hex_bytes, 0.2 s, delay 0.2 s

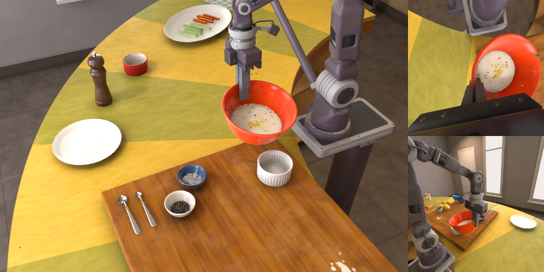R 98 674 926, 5 99 -10, 40 -11 -91, 4. Camera 1771, -1 66 75, 100 1 0

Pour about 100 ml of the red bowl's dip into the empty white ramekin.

800800800800800800FED
